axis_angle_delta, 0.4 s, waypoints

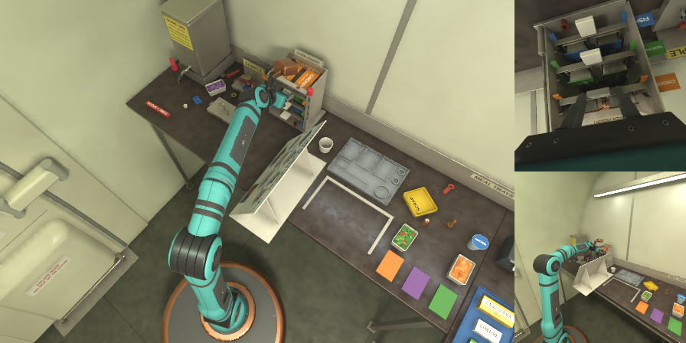R 865 98 1076, 80 -16 -57, 20 98 0, 52. Base. Camera 76 -260 2041, 39 27 -88, 46 -88 -6

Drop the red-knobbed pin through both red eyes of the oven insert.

position: -2.7 0.0 3.4; rotation: -0.51 -0.85 -0.11 0.1
